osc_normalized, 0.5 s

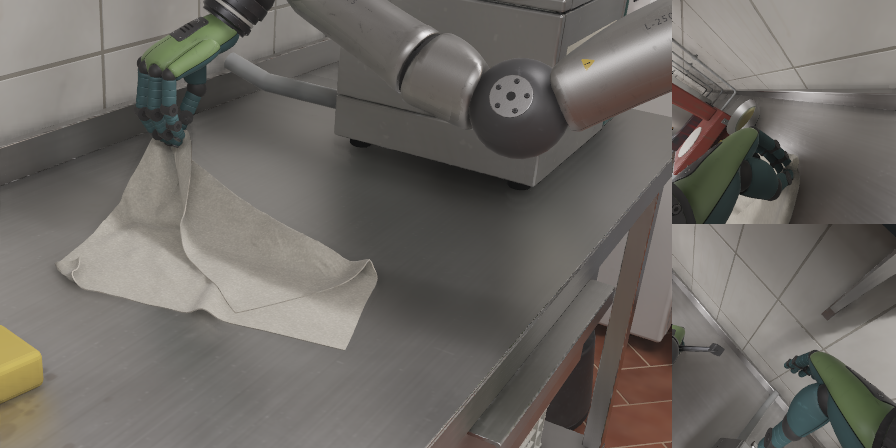R 663 -40 1239, 0 0 -100, 100 2 0, 96, tips 15 -12 123, 21 106 124, 4 106 125, -13 107 122, -28 104 102. L 726 228 954, 0 1 -100, -73 -68 -1, 0, tips 16 -43 123, 21 -57 125, 5 -54 125, -12 -51 121, -28 -53 109. Camera 288 1147 1313, 23 -88 -42, -96 -28 7

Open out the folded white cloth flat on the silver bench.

[0.000, 0.000, 0.000, 0.000, 0.000, 0.000, -1.00, 0.000, 0.000, 0.000, 0.000, 0.000, 0.000, 0.000, 0.000, 0.000, 0.000, 0.000, 0.000, 0.000, 0.000, 0.000, 0.030, -0.234, -0.310, -0.012, 0.005, 0.001, 1.00, 0.000, 0.000, 0.000, 0.000, 0.000, 0.000, 0.000, 0.000, 0.000, 0.000, 0.000, 0.000, 0.000, 0.000, 0.000]
